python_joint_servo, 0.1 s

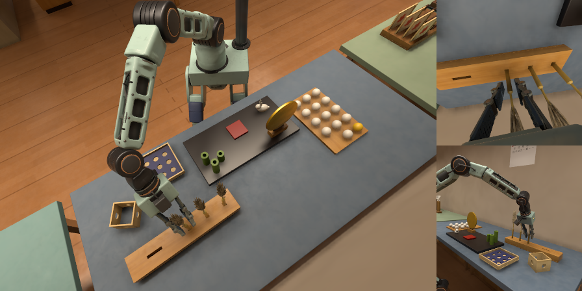R joints 18 48 6 69 30 49 -76, 735 -59 97, 39 36 -85, -68 73 0, 30. Torso joints 278. Base. Camera 821 99 772, -47 -8 -88, -2 100 -8
arm.servo_j([0.316, 0.845, 0.097, 1.211, 0.532, 0.848, -1.327])
arm.gripper.move(0.030)
torso.move(0.278)
base.move(0.000, 0.000, 0.000)

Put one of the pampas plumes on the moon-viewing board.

arm.servo_j([0.316, 0.845, 0.098, 1.211, 0.532, 0.848, -1.327])
arm.gripper.move(0.009)
